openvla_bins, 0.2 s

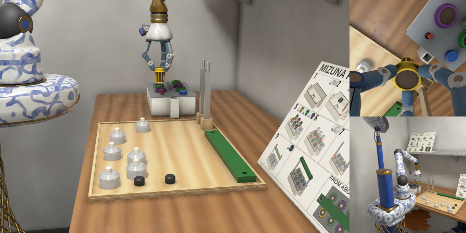R -51 -175 1323, 1 96 28, 96 -8 26, 35, tips 0 -25 146, 21 13 147, -23 13 147. Base. Camera 394, 0 -96 -28

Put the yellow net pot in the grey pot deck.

128 128 128 128 128 128 36 128 128 128 128 128 128 128 128 128 144 165 128
